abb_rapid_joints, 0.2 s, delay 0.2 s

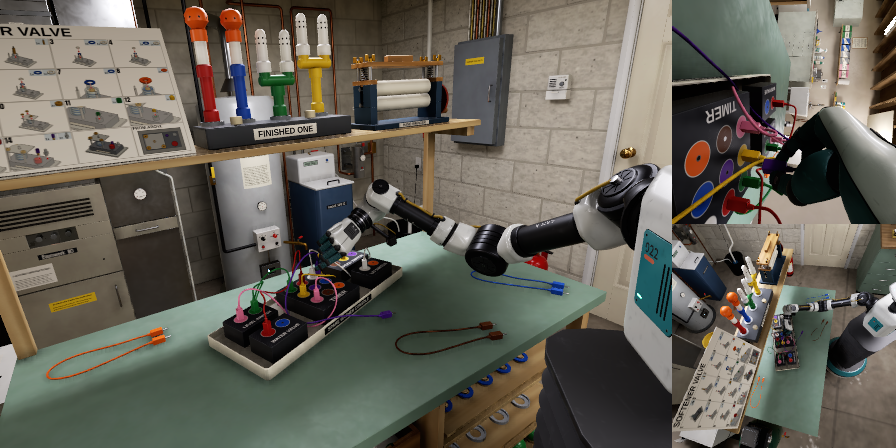R joints 43 39 75 87 -81 -111, 628 -375 127, 76 13 -64, -8 99 10, 2, tips 15 36 124, 16 59 125, 6 45 63, -10 43 56, -22 42 51. Torso joints 326. Base. Camera 357 489 547, 24 -92 -32, -97 -23 -6
MoveAbsJ [42.7,39.5,75.0,86.7,-80.8,-111.3], vmax, fine, tool0;
g_MoveTo 1.5;
Set_thumb [14.5,35.9,124.3];
Set_index [16.1,59.5,125.4];
Set_middle [6.5,45.4,62.8];
Set_ring [-10.2,43.3,55.8];
Set_little [-21.8,41.8,51.1];
Set_torso [326.4];
Set_base [0.0,0.0,0.0];

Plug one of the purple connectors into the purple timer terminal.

MoveAbsJ [44.8,37.1,67.4,85.2,-80.8,-117.5], vmax, fine, tool0;
g_MoveTo 0.2;
Set_thumb [16.3,49.9,119.4];
Set_index [18.1,44.8,120.6];
Set_middle [6.4,44.9,63.2];
Set_ring [-10.7,42.8,56.2];
Set_little [-21.4,41.8,51.2];
Set_base [0.0,-0.1,0.0];
